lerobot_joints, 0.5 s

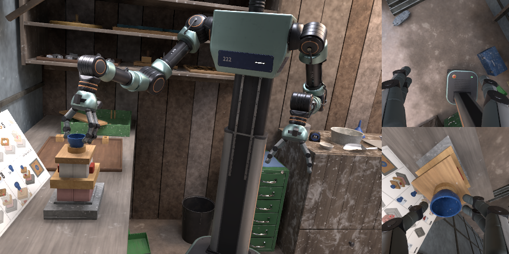R joints 36 19 69 19 -89 -98, 655 -385 1043, 31 2 -95, -3 100 1, 66, tips 0 -42 145, 12 41 147, -12 40 146. L joints -41 8 142 4 -84 97, 271 250 976, 30 0 -95, 0 -100 0, 126, tips 0 75 145, 12 -74 147, -12 -74 147. Torso joints 880. Base. Camera 1428 316 1377, -90 -36 -26, -39 91 10
{"right_j1.pos": 36.4, "right_j2.pos": 19.2, "right_j3.pos": 69.5, "right_j4.pos": 19.1, "right_j5.pos": -89.1, "right_j6.pos": -98.0, "right_grip.pos": 52, "right_thumb_x.pos": 0.0, "right_thumb_y.pos": -42.0, "right_thumb_z.pos": 145.3, "right_index_x.pos": 11.5, "right_index_y.pos": 41.0, "right_index_z.pos": 147.1, "right_middle_x.pos": -11.5, "right_middle_y.pos": 40.5, "right_middle_z.pos": 146.4, "left_j1.pos": -40.8, "left_j2.pos": 8.2, "left_j3.pos": 142.1, "left_j4.pos": 4.3, "left_j5.pos": -83.6, "left_j6.pos": 96.5, "left_grip.pos": 100, "left_thumb_x.pos": 0.0, "left_thumb_y.pos": 75.1, "left_thumb_z.pos": 145.4, "left_index_x.pos": 11.5, "left_index_y.pos": -74.1, "left_index_z.pos": 146.5, "left_middle_x.pos": -11.5, "left_middle_y.pos": -74.1, "left_middle_z.pos": 146.5, "t1.pos": 879.8, "forward.pos": 0.0, "left.pos": 0.0, "turn_left.pos": 0.0}

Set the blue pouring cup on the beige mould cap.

{"right_j1.pos": 35.1, "right_j2.pos": 21.0, "right_j3.pos": 78.8, "right_j4.pos": 21.0, "right_j5.pos": -96.6, "right_j6.pos": -95.3, "right_grip.pos": 53, "right_thumb_x.pos": 0.0, "right_thumb_y.pos": -42.6, "right_thumb_z.pos": 145.2, "right_index_x.pos": 11.5, "right_index_y.pos": 41.5, "right_index_z.pos": 147.1, "right_middle_x.pos": -11.5, "right_middle_y.pos": 40.2, "right_middle_z.pos": 146.4, "left_j1.pos": -40.9, "left_j2.pos": 8.2, "left_j3.pos": 142.2, "left_j4.pos": 4.3, "left_j5.pos": -83.6, "left_j6.pos": 96.5, "left_grip.pos": 100, "left_thumb_x.pos": 0.0, "left_thumb_y.pos": 75.2, "left_thumb_z.pos": 145.4, "left_index_x.pos": 11.5, "left_index_y.pos": -74.1, "left_index_z.pos": 146.5, "left_middle_x.pos": -11.5, "left_middle_y.pos": -74.1, "left_middle_z.pos": 146.5, "t1.pos": 879.8, "forward.pos": 0.1, "left.pos": -0.2, "turn_left.pos": 0.0}
